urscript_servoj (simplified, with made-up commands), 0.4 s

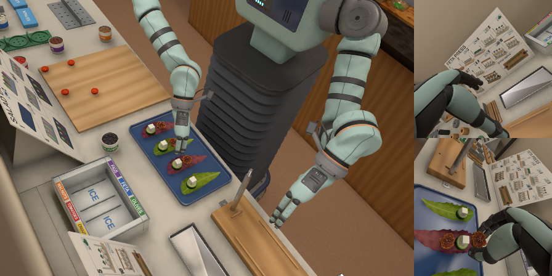R joints 75 26 -95 91 52 -50 76, 450 50 92, 0 -1 -100, 74 68 -1, 27, tips 12 20 104, 18 59 105, 4 60 105. L joints 34 27 24 103 73 -133 41, 506 403 285, 0 0 -100, -100 0 0, 81, tips 13 10 103, 18 -89 104, 3 -90 105. Torso joints 342. Base. Camera 963 445 908, -55 -34 -76, -68 71 17
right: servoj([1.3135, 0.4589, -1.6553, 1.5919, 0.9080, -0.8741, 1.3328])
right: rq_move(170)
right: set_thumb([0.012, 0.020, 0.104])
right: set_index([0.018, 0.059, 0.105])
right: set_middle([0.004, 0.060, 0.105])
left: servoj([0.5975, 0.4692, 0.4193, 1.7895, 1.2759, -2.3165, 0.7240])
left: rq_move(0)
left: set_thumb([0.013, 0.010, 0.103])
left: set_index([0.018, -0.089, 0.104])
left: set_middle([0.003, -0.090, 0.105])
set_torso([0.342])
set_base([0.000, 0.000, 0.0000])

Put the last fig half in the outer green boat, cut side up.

right: servoj([1.3609, 0.1777, -1.7051, 1.2750, 1.0498, -0.6805, 1.0240])
right: rq_move(217)
right: set_thumb([0.013, 0.026, 0.103])
right: set_index([0.018, 0.054, 0.104])
right: set_middle([0.004, 0.058, 0.105])
left: servoj([0.5958, 0.4669, 0.4175, 1.7906, 1.2729, -2.3141, 0.7232])
set_torso([0.343])
